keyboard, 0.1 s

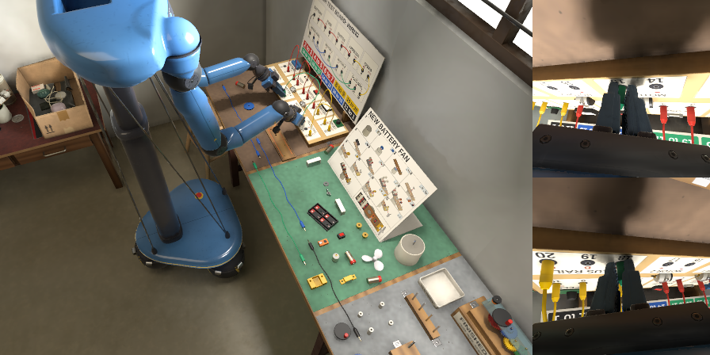R 159 1292 1305, 44 76 48, -74 0 67, 10. L 81 1293 1497, 65 76 -4, 7 0 100, 10. Base. Camera 1339, 0 80 61, 100 0 0

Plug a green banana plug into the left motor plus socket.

R> d1 z11 L> r1 z11
